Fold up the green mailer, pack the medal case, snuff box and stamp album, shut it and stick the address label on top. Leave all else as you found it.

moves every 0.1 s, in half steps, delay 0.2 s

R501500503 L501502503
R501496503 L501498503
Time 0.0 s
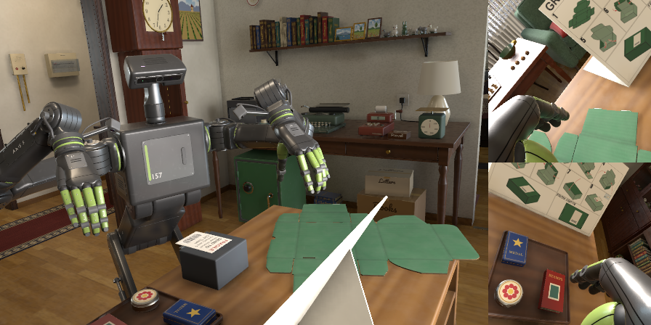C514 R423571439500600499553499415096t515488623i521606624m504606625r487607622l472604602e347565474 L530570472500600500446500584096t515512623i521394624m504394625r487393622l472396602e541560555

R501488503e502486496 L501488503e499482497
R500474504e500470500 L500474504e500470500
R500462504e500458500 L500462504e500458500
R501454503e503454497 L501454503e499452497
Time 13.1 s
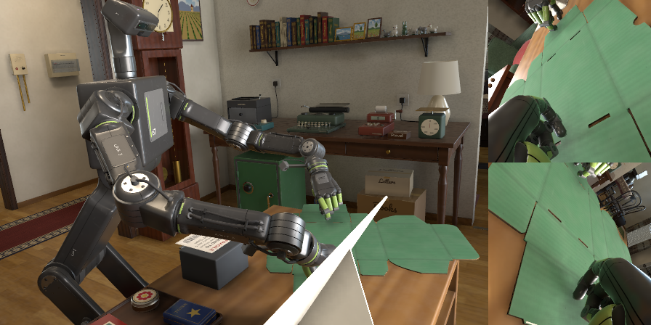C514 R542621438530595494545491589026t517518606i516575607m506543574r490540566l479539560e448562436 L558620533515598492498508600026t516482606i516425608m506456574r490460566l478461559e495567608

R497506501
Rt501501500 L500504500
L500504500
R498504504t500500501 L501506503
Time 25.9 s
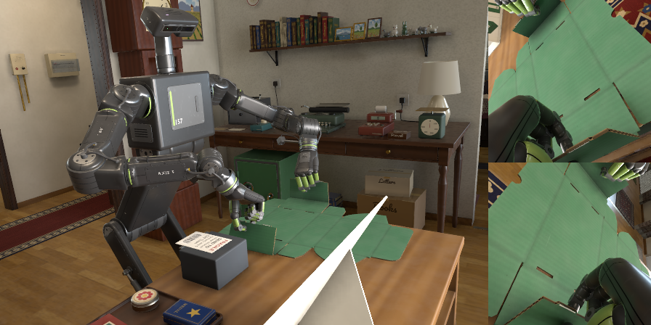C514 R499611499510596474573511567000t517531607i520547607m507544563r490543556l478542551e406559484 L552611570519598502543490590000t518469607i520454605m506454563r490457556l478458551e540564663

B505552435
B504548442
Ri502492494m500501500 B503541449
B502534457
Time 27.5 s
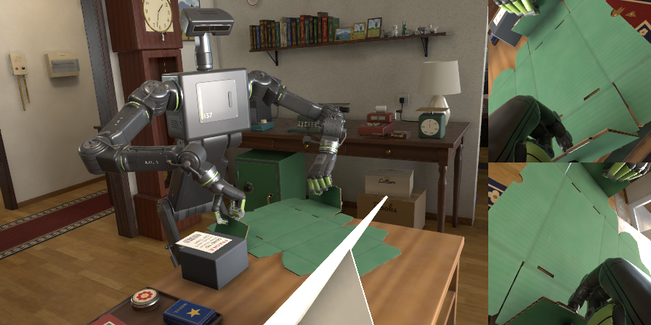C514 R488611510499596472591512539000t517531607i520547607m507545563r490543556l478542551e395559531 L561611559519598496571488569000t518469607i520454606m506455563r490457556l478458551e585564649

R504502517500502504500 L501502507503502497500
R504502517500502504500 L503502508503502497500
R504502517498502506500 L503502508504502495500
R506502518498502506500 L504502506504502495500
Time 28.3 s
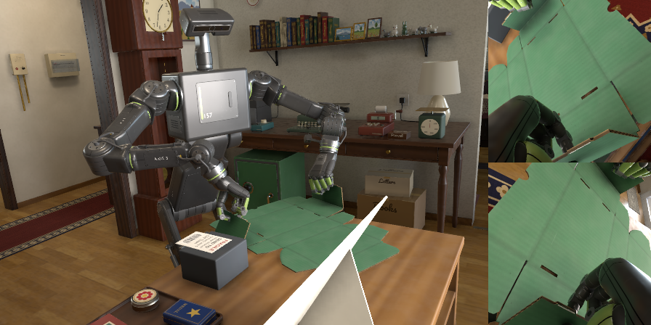C514 R489611516491595470591520536000t517531607i520547606m507545563r490543556l478542551e398560530 L563611561525597501573481566000t517469607i520454605m506455563r490457556l478458551e586562648

hold
R506502507t500502500i501494495 L491502496t500498499i501505497
R509502510t500501500i500498499 L482502490t500499499i500502499
R511502511t500499499i500501500 L479502487t500501500i500498501
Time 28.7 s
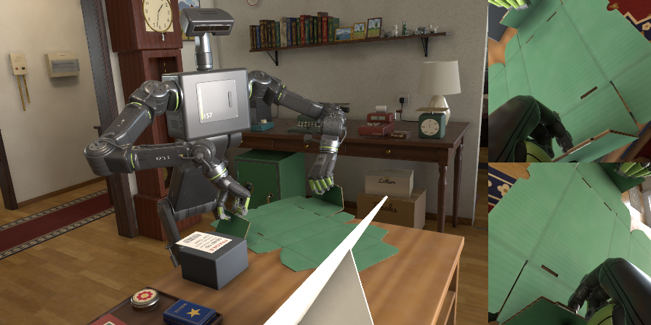C514 R489611517490595470591521536000t517531607i520547606m507545563r490543556l478542551e399560530 L564611562526597502572479566000t517469607i520454605m506455563r490457556l478458551e586562648

R510502508t500497499i499502500 L480502490t500503500i500496501
R508502506t501495499i500503499 L484502491t500504500i500494502
R505498504t499485502i497525500m500498503r500498504l500498504 L487500495t499513500i498476502m500502504r500500503l501502502
R502484505t498482507i497524500m500499504l500499503 L493484497t498517504i497478501m500501505r500501504l500501503
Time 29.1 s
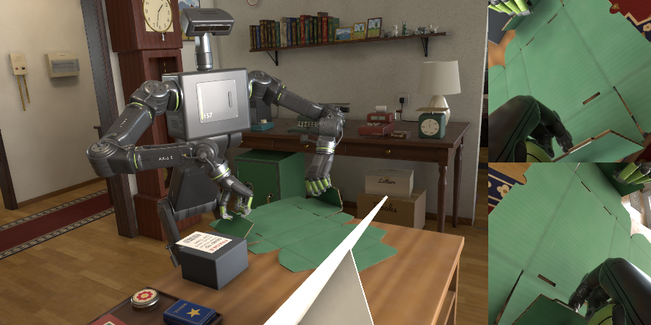C514 R491612518490595470591521536005t516528607i519550608m507545563r490543556l478542551e400561530 L560611559526597503572479566005t517474608i520452606m506454563r490457556l478458551e585563645

R501466503t498482506i498519500m500500506r500498507l501498506 L496468498t498517504i497480500m500502508r500502507l500502506
R502452496t498487503m500500506r500500504l501500503 L498454495497500501500t497512503i498491500m500500506r500501504
R505448487502500496500t499492502i500502500m500500506r500500504l500500503 L501448487497500503500m500500505r500500504l500500503
R519462456507498488500t499498501m500499505l500500502 L508460456488498508500t497503501r500500502l501500502
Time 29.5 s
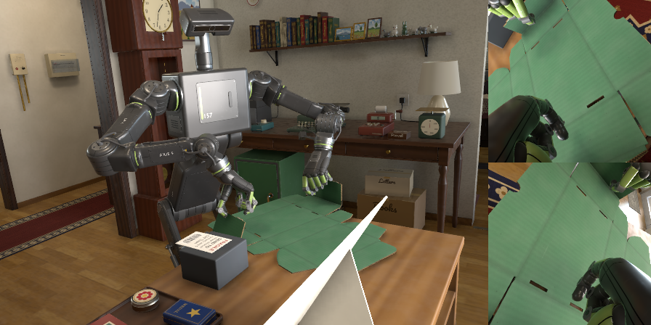C514 R492606518490595470591521536038t514507613i517574608m507544568r490541562l478540556e401560529 L559607558526597502572479566036t515493612i517428608m506457570r490459562l478460556e585562643

R531478420514498478500t502509496r500500502 L513478423480498516500t499498501m500500502r500500502
R538486403516496472500t503514493r500500502 L516490405474498520500t502491498r500500502
R540494404516496472500t503513494l501500501 L516496405475498518500t503488494l500500501
R530516428511498479500t501508496r500499501 L511516431479498513500t503488494r500501501
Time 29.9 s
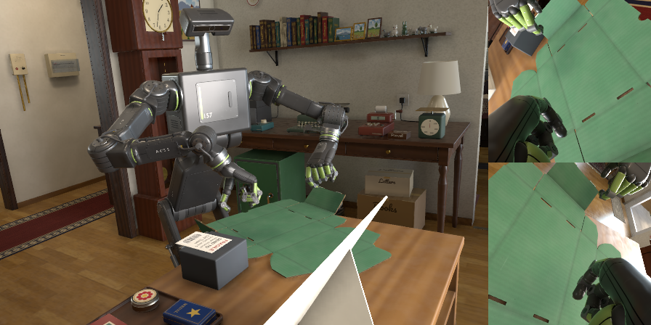C514 R497599506502597477592507538036t515508612i517575608m507543574r490541565l478540558e403558527 L560599546517598492573493568040t513496614i517425608m506457574r490459565l479461559e584561638

R518538458505498487500 L507538457485498509500t501493496
R507554483500500494500 L504556484492500503500t501496498
R501558498499500497500 L501558498
R499538502 L499538502498500499500
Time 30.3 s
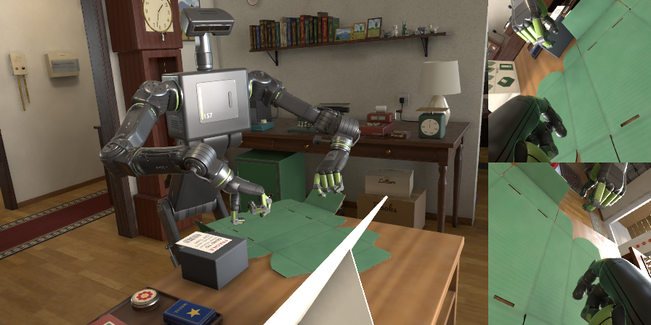C514 R504604492515598485591492540026t516518606i517575608m507543574r490540566l479540559e411561527 L562604531508598480572508569027t516483607i517425608m506456574r490460566l479461559e579565631

R499514502 L499516502
hold
hold
hold
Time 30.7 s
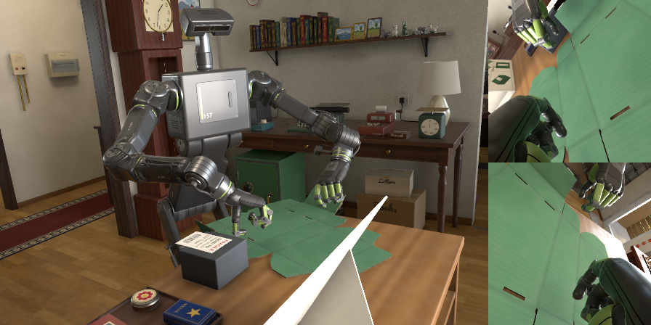C514 R504610492516597484591492540026t516519606i517575608m507543574r490540566l479540559e413564528 L562611531508597479572509568026t516481607i517425608m506456574r490460566l479461559e577569631

hold
hold
R497502501 L499500502
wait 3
L484506508506508507500
L469512517512514512500
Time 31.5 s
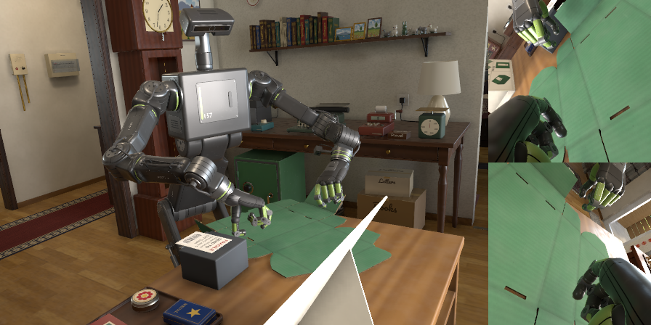C514 R503610492516597484591492540026t516519606i517575608m507543574r490540566l479540559e412564529 L562610531508597479572509568026t516481607i517425608m506456574r490460566l479461559e577569631

L467524527513512510500
L475532535510510508500
L493532538
R501500503 L513524536
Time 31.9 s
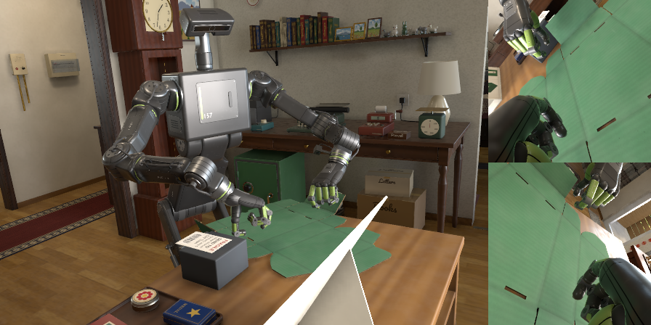C514 R503610492516597484591492540026t516519606i517575608m507543574r490540566l479540559e412564529 L557613535501599486577509564026t516481607i517425608m506456574r490460566l479461559e576569630

L524516530
L527506524e513490516
L529502523
L532502522
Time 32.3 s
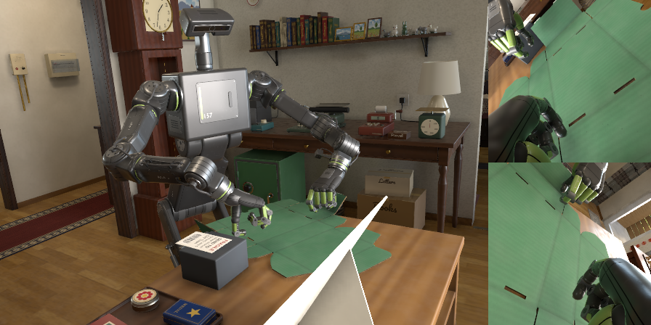C514 R503610492516597484591492540026t516519606i517575608m507543574r490540566l479540559e412564529 L558618542499599487578509562025t516481607i517425608m506456574r490460566l479461559e577572635

L531502524
L527498518
L512486498
L493472475
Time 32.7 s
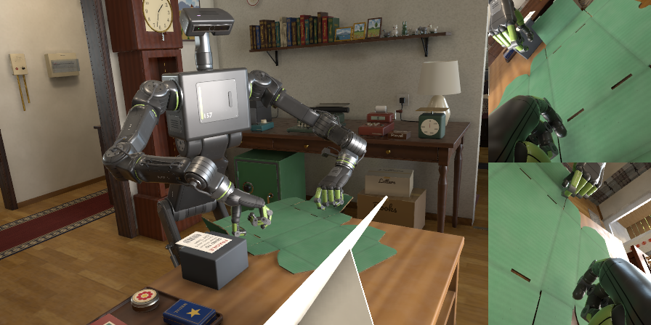C514 R503610492516597484591492540026t516519606i517575608m507543574r490540566l479540559e413564529 L565618546499599487578509562025t516481607i517425608m506456574r490460566l479461559e579570639

L483468454497494497500
L481472442492490492500
L483482443489486489500
L488490452488484488500
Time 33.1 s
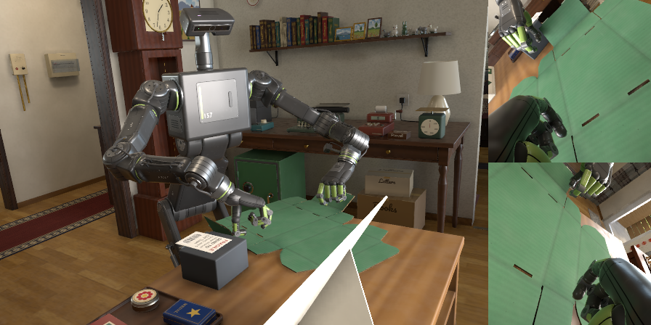C514 R504610492516597484591492540026t516519606i517575608m507543574r490540566l479540559e413564529 L565613542499599487577509563025t516481607i517425608m506456574r490460566l479461559e579568636

L491496475490490492500
hold
hold
hold
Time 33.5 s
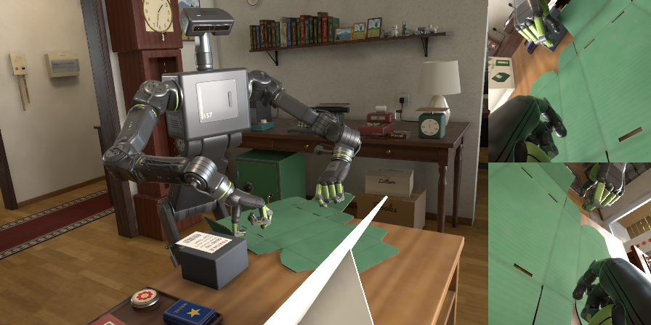C514 R503610492516597484591492540026t516519606i517575608m507543574r490540566l479540559e413564529 L563610531508598480571508570025t516481607i517425608m506456574r490460566l479461559e577568631

hold
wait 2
L497502501
hold
hold
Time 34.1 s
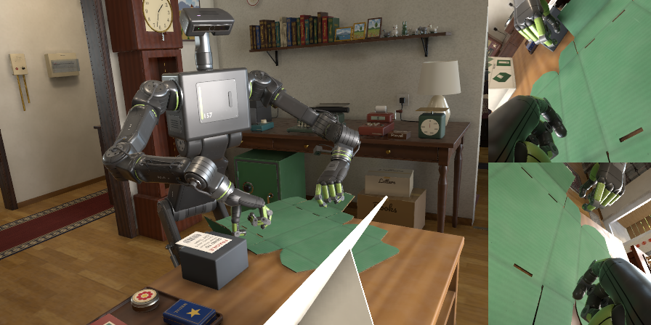C514 R503610492516597484591492540026t516519606i517575608m507543574r490540566l479540559e412564529 L563610531509597479571508570025t516481607i517425608m506456574r490460566l479461559e578568631

hold
R501510498 L501512498
R501530492 L500528494
R503542488500498500500 L499542491
R503544488 L499544491
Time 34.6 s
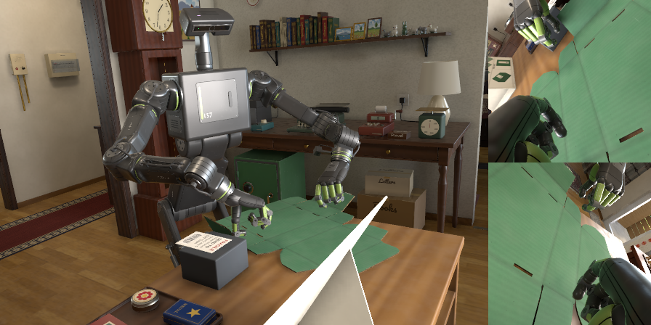C514 R504611492516597484591492540026t516519606i517575608m507543574r490540566l479540559e413565529 L563611531509597479571508570025t516481607i517425608m506456574r490460566l479461559e577568631

R503532493 L499534493
R501518498 L499516497
R499506502 L499506502
R499504502
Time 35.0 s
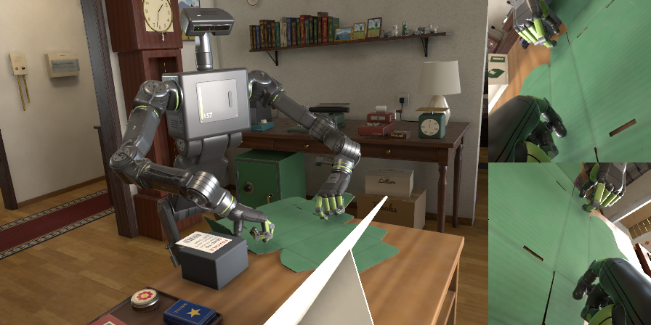C514 R504619489516598485591492541026t516519606i517575608m507543574r490540566l479540559e417567530 L563620529508598480571508570025t516481607i517425608m506456574r490460566l479461559e574571628

R499504502
R499504502 L500502500
R499504502 L500504500
R499506502 L500504500
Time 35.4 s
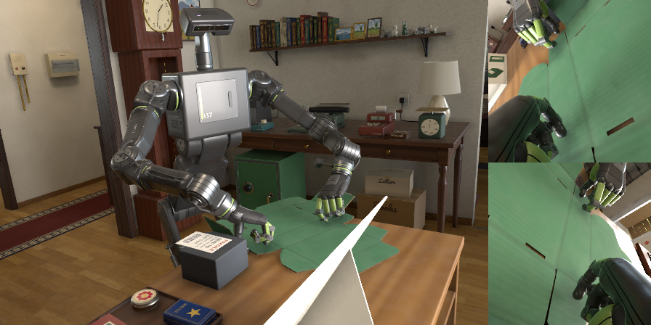C514 R504620489516597484591492541026t516519606i517575608m507543574r490540566l479540559e417568530 L562620529508598480571508569025t516481607i517425608m506456574r490460566l479461559e574572628

hold
R499504502 L501504503
hold
hold
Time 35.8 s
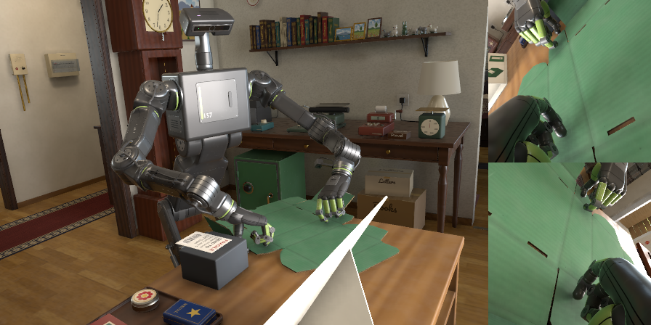C514 R504621489516597484591492541026t516519606i517575608m507543574r490540566l479540559e418568530 L563621528509598480571508570025t516481606i517425608m506456574r490460566l479461559e573572628

R499502502
hold
Lt499501500
L508502508
L523494518
Rt500499500 L537492531t500501500
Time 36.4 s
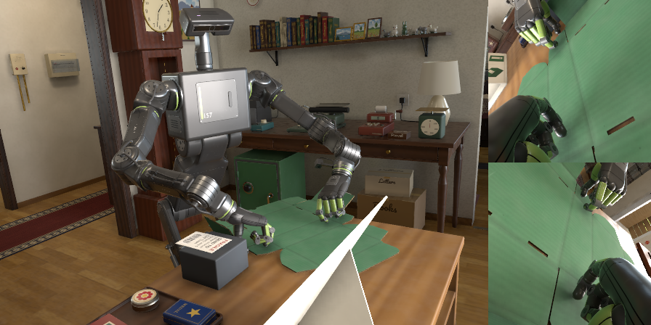C514 R504621489516597484591492541026t516519606i517575608m507543574r490540566l479540559e418568530 L563621528509598480571508569025t516481606i517425608m506456574r490460566l479461559e573572628

L543496537
L538506533496500505500
Rt501499501 L524514521488500512500
R501502503 L510518508486498514500
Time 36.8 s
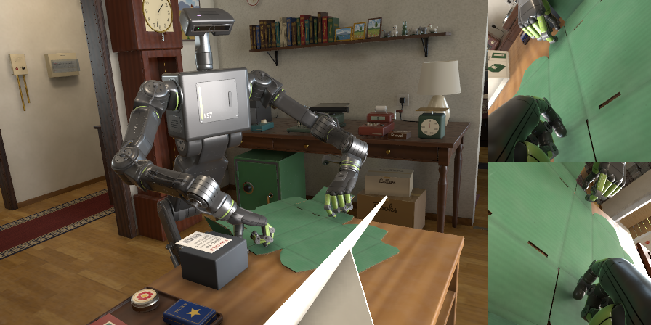C514 R504622489516597484591492541026t516518606i517575608m507543574r490540566l479540559e418568530 L571620535508597479571509569026t516482606i517425608m506456574r490460566l479461559e576571633

R505504504t501500500 L498512499490500509500
R508504508 L491506496496500505500
R509506510 L489504495
R511506511 L491500496t501499500i499499500
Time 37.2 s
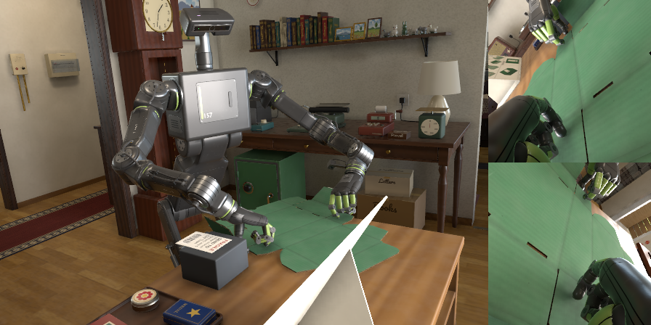C514 R505621490516597484591492541026t517518606i517575608m507543574r490540566l479540559e418568530 L572622536500596471570520568026t516482606i517425608m506456574r490460566l479461559e575574637

R512506512t500501500 L491494496
L489492495
R511506511
Lt501497499
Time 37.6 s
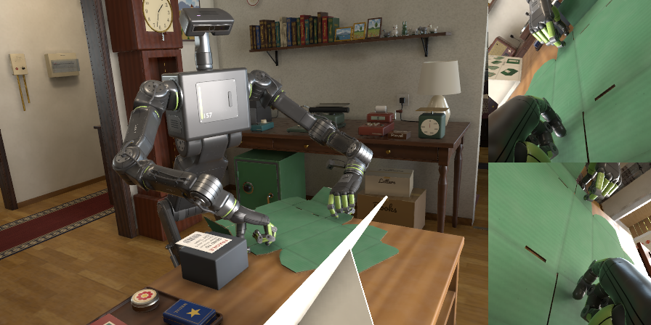C514 R506621490515598484591493541028t516516607i517575608m507543574r490540566l479540559e419568530 L571622535500596472570520569028t516483607i516425608m506456574r490460566l479461559e575574636

Rt501504499
hold
R510504508t501505499 L489498495503502497500t501496499
R510500508 L490500494512500488500t501496498
R514498512 L493500495513500484500t501495498
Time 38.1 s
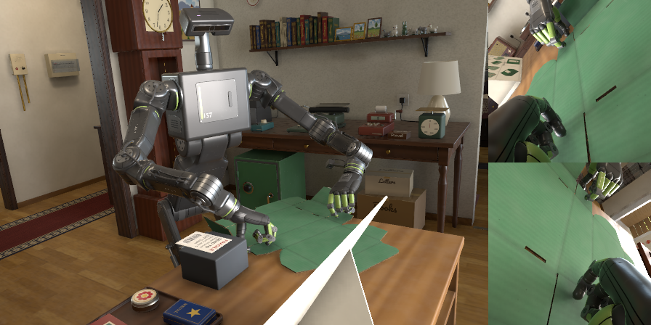C514 R506621490515598484591493541028t516516607i517575608m507543574r490540566l479540559e419568530 L571621535501596472570520569028t516483607i516424608m506456574r490460566l479461559e575574636

R523498518501502498500t501506498 L503498499508504490500
R526496522500502500500 L504496500507504494500
R524492521498500506500t502507497 L495492496507502494500t501495498i500501500
R521484517498500504500t502508496 L486486492
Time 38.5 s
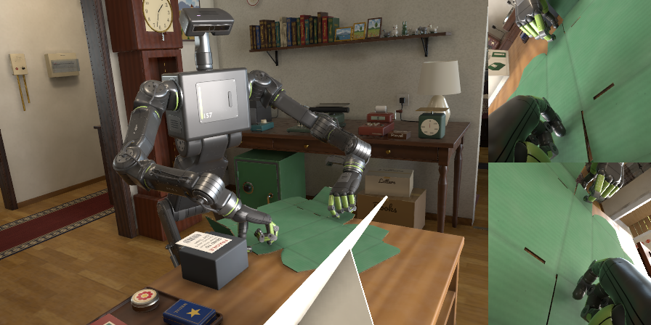C514 R507621491515598484591493540028t516516608i517575608m507543574r490540566l479540559e419568530 L573621536509597479572508569027t517483607i516424607m506456574r490460566l479461559e576571634

R520474515502500494500 L480478490497500503500t501495498
R521468517504500491500t502509495 L476472490493500506500
R526464522503500493500t502509494 L472468488
R530464526t502509494 L469466485t501494498
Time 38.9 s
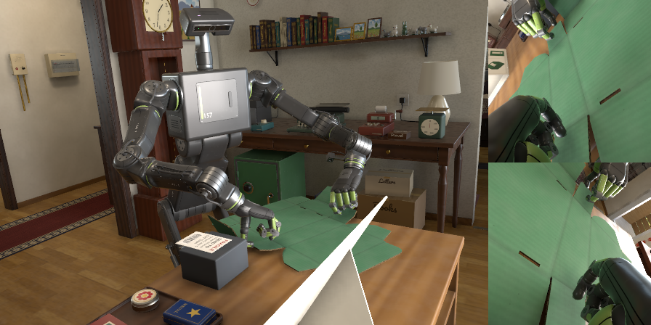C514 R508617492513598483592494540029t517516608i517575608m507543574r490540566l479540559e419567529 L574617535510598480572507569027t517483607i516425607m506456574r490460566l479461559e577569633

R538468529 L466470482t501494498
R536476524t500501499 L472476480t501497499
R530472521501500498500t498495503 L471474481499500502500t500502501
R529480525502500496500t498494503 L464478483497500503500t499504501e499492482
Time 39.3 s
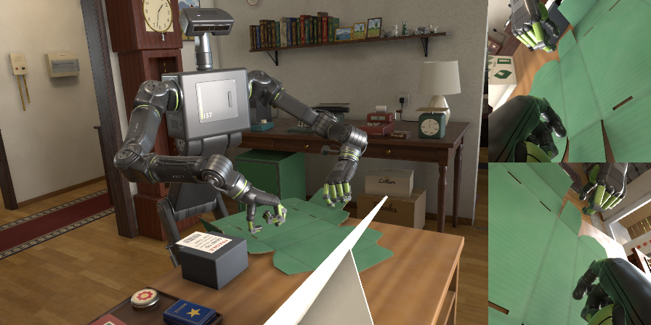C514 R514610496516598484591492540020t519525603i517575608m507543574r490540566l479540559e420566529 L568610532508597479572508569022t517477605i516425607m506456574r490460566l479461559e578568631

R531486524503500493500 L463486480494500504500t499504501
R533494525505500487500 L464494478492500510500
R533500525508500480500 L465500479487500516500t500501501
R532508522511500474500 L469508481480500522500
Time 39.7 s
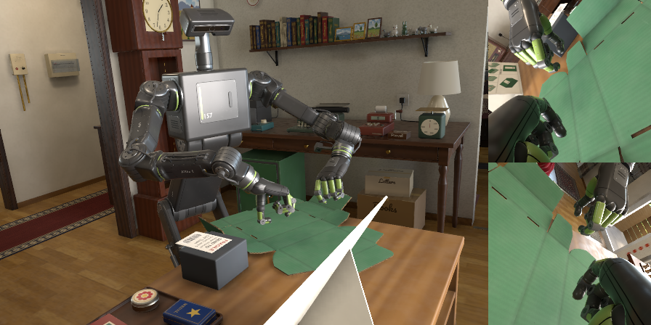C514 R522606501520597486591487540025t517519606i517575608m507543574r490540566l479540559e424566528 L560606527506597476572513568025t516481606i516425607m506456574r490460566l479461559e577567628

R528514520513500469500 L471514481475500524500
R524524516513502469500 L476524484476498522500
R521534513511502474500e511532526 L482534486481498520500
R514540508508500482500 L487540490485500515500
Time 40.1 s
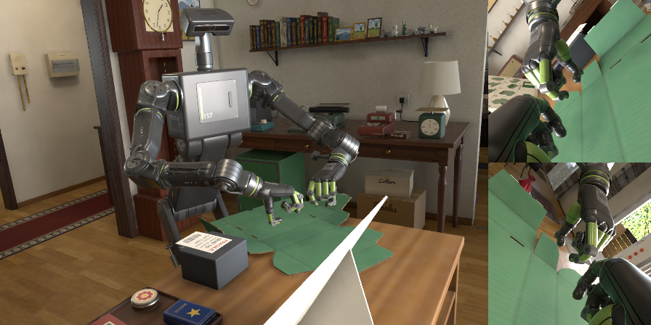C514 R529608506539592495586466538026t516519606i517575608m507543574r490540566l479540559e425572532 L553608522490592462568534565026t516481607i516425607m506456574r490460566l479461559e572573628

R508538506505500489500 L492538494490500509500
R494514500502500494500 L503514503496500505500
R479472489 L518474514
R465440490499498502500 L525440528503500497500
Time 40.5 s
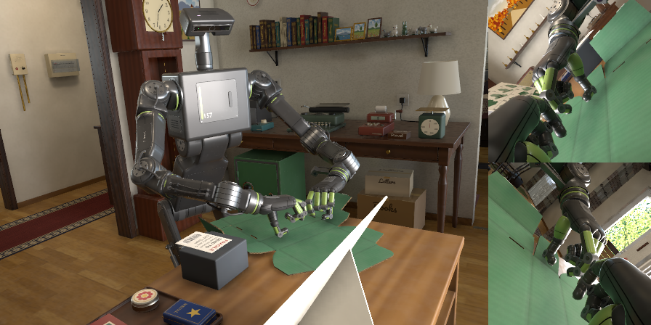C514 R532615507549587499581454535026t516519606i517575608m507543574r490540566l479540559e428579538 L550615519481587454564547561026t516481607i516425607m506456574r490460566l479461559e566580628

R460420503500498511500 L513420540509502495500
R451422523500496520500 L497422555518504492500
R443440543501494529500 L481440570528506490500e552450531
R439462559503494534500 L469464580532506490500e545452527
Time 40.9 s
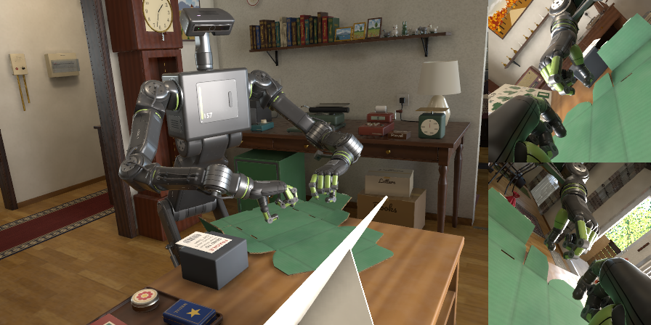C514 R525601506545589500583458536026t516519606i517575608m507543574r490540566l479540559e421574534 L554602526483589458565542563026t516481607i516425607m506456574r490460566l479461559e572577633

R438480570503494538500 L458480584534506490500
R445490570502496536500 L454490578534504490500
R454496563503496529500 L459496567530504491500
R470500546504496521500e493480491 L470500546521504496500
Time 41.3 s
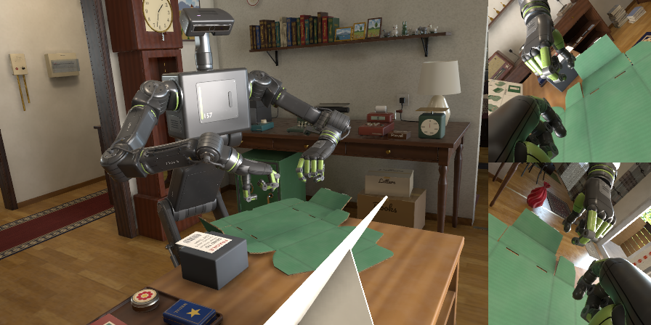C514 R511594520521598502590479539026t516519606i517575608m507543574r490540566l479540559e410565529 L548594544489597480571521568026t516481607i516425607m506456574r490460566l479461559e581567640

R487500521 L487502521
R498502506501500503500
L499500502500500500500
L497500501
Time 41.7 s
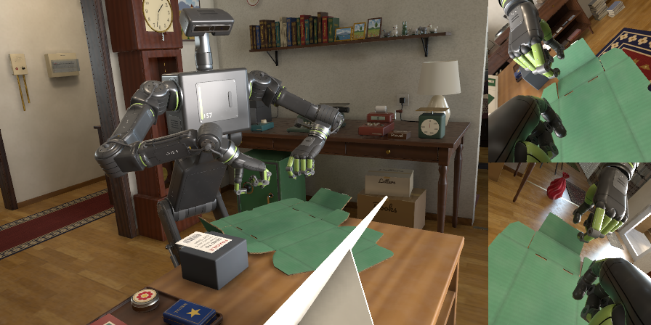C514 R505593527509599504591490540026t516519606i517575608m507543574r490540566l479540559e408561528 L543594552492599493572511569026t516481607i516425607m506456574r490460566l479461559e583565642

hold
R496500488498500499500 L499502487498500499500t501495499i501505500
R493502460494500498500 L502502464495500496500
R487502432489500495500 L503504441492500494500t500496500i500505500
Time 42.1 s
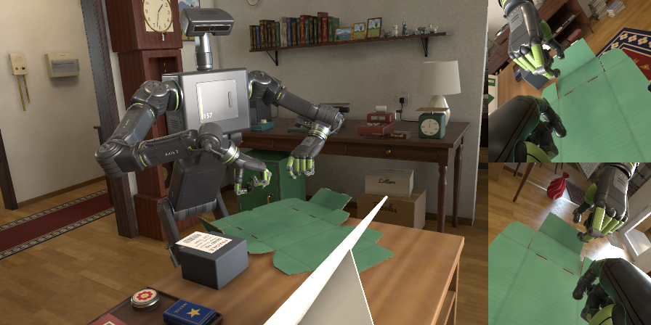C514 R505593527509599504591490540026t516519606i517575608m507543574r490540566l479540559e408562528 L543594552492599493572511569026t516481607i516425607m506456574r490460566l479461559e583565642

R484504413487502495500 L504506424488498493500i500505500
R483506406487502495500 L504508417487498490500i501505500
R484508404484502496500 L506510418487498490500t501497500i501505500
R486508410484502496500 L505512420486498492500t501496500i501505501
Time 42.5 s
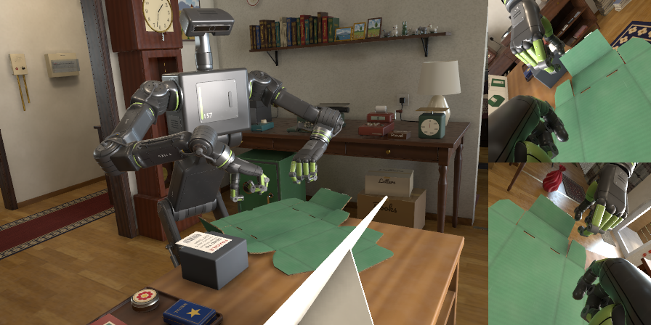C514 R503594511512599496591490540026t516519606i517575608m507543574r490540566l479540559e407560527 L544595538497599486572512568017t517476607i517432607m506456574r490460566l479461559e580565633

R488510415487502495500 L506516424486498492500t501496500i500505501
R489512433489502495500 L505520441490498494500t500496500i500505500
R494516463 L503524467493498495500t500497500i500506500
R497520486496500500500 L503526488t500497500i501506500
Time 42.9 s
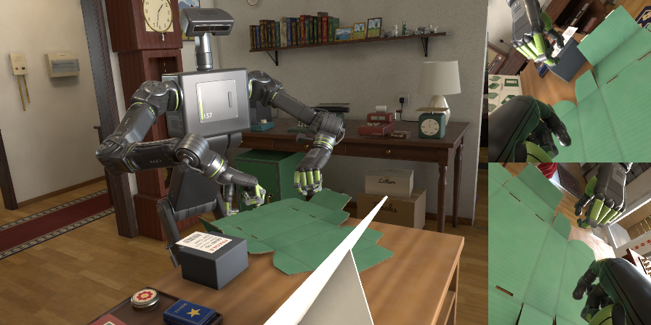C514 R499596490516598487591491540026t516519606i517575608m507543574r490540566l479540559e409559526 L545597520503597478572514568010t517472607i518439608m506456574r490460566l479461559e574565620

R500524500 L502528501t500496500i501505500
R500530504 L501532503t500496499i501506499
R500538504 L499538502t500496499
R501542503 L499540502t500496500
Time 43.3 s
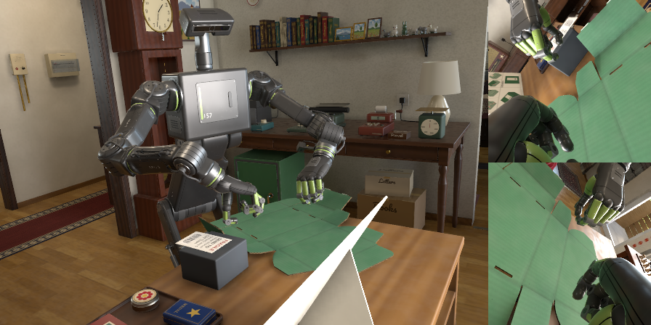C514 R499600487516598484591491540026t516519606i517575608m507543574r490540566l479540559e411560527 L546603517504597476572514568002t517468607i519445608m506456574r490460566l479461559e571567617

R503546503 L499544502t500496500
R503548503 L500546504t500496500
R502548505e508512506 L501544503t500496500
R502536505e506506502 L501534503t500496500
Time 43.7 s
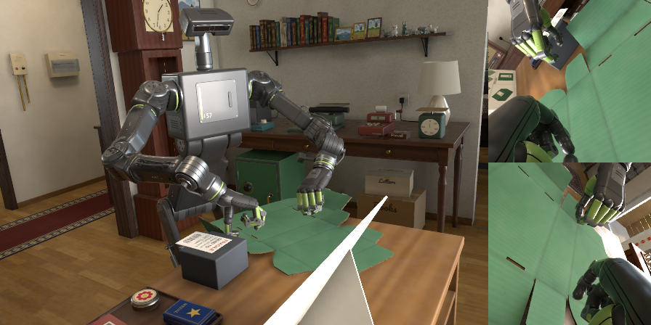C514 R499610487516598485591492540026t516519606i517575608m507543574r490540566l479540559e412564528 L545612517504597476572514568000t517463606i519449608m506456574r490460566l479461559e568570618

R501516503 L499516502t500495500
Lt500498499i500503499m500500499r500500499l500500499
Lt501498498m500500497r500500497l500500498
Ll501500497
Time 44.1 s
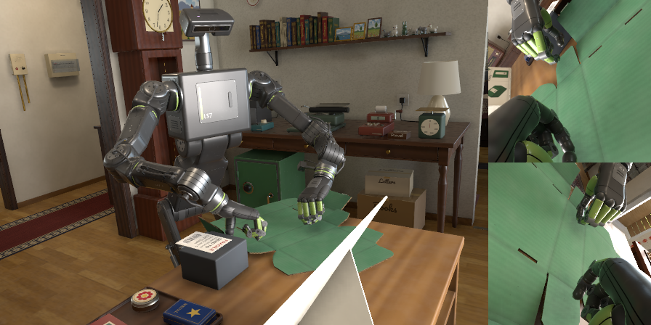C514 R499616487516598484591492540026t516519606i517575608m507543574r490540566l479540559e413566529 L545618517504597476572514568000t517459607i519448608m506456574r490460566l479461559e567573618

Lm500500497r500500497
L501504503m500500497r500499498l500499498
L501514503
L499522502r499499499
